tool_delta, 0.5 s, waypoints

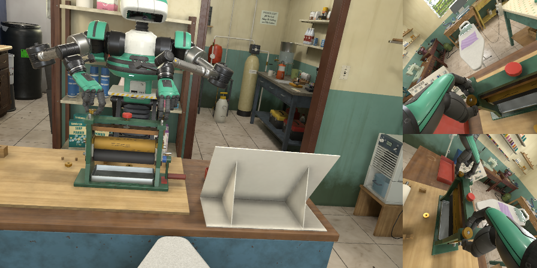R -355 353 1210, -1 100 -1, 91 1 -41, 29, tips 16 25 124, 24 68 124, 6 70 124, -10 41 58, -22 41 52. L -106 351 1240, 0 100 0, -31 0 95, 30, tips 15 -25 124, 24 -70 125, 6 -70 125, -10 -41 57, -22 -41 52. Base. Camera 630, 4 31 95, 99 -12 0

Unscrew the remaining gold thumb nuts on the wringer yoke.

R502502499500501624502t499500500i499501501m500500501r500499508l501499507 L499500500500500625499t500499500i500502501m500501501r500501508l501502508 B500500500
